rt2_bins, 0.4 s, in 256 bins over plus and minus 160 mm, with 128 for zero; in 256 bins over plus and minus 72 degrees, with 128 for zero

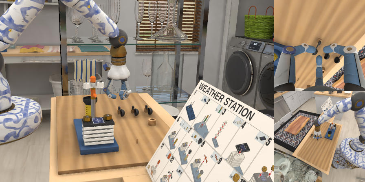R 543 69 964, 4 8 -100, 100 -5 4, 24, tips 0 -20 133, 17 10 133, -17 10 133. Base. Camera 281 -1132 1336, 26 93 -27, 96 -26 3

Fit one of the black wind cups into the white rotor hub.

0 131 131 112 129 128 124 212 128 128 128 128 128 128 128 128 128 128 128 128
